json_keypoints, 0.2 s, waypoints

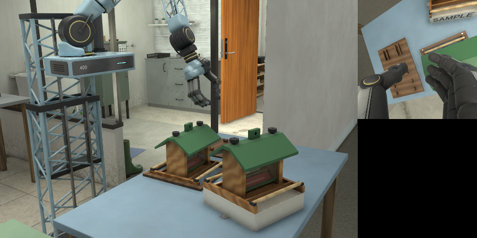R 566 297 300, 41 15 -90, -28 -92 -28, 43, tips 0 -34 176, 30 32 178, 0 32 178, -30 32 178. Base. Camera 1483 -933 609, -65 72 -25, 75 66 -3
{"arm": {"points": [516.9, 278.8, 407.8, 575.0, 326.1, 308.9, 557.4, 268.1, 291.0], "thumb": [0.0, -34.1, 175.8], "index": [30.3, 31.9, 178.2], "middle": [0.0, 32.4, 178.1], "ring": [-30.3, 31.7, 178.4]}, "base": [0.0, 0.0, 0.000]}

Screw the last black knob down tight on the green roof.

{"arm": {"points": [521.3, 275.6, 416.7, 581.3, 330.9, 323.2, 570.0, 272.3, 302.6], "thumb": [0.0, -34.0, 175.9], "index": [30.3, 31.7, 178.6], "middle": [0.0, 32.8, 178.1], "ring": [-30.3, 31.6, 178.5]}}
